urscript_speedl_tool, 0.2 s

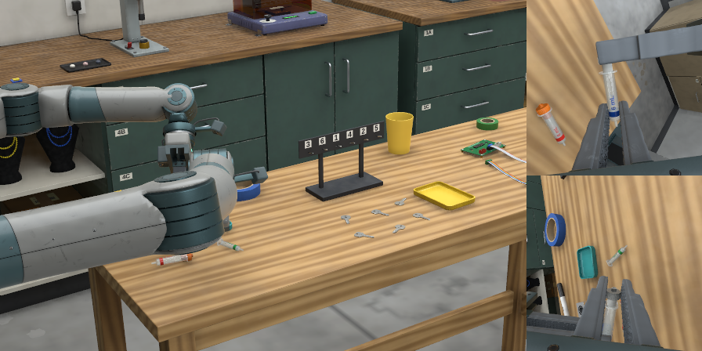R -117 740 1592, -2 70 71, 3 71 -70, 19. L -194 739 1597, 2 73 -68, 2 -68 -73, 14. Camera 857, -1 38 93, 100 4 0

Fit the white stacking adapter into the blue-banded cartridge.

speedl(in_tool([0.000, 0.000, 0.000, 0.00, 0.00, 0.00]), a=5) # right
rq_move(255) # right
speedl(in_tool([0.000, 0.000, 0.000, 0.00, 0.00, 0.00]), a=5) # left
rq_move(255) # left
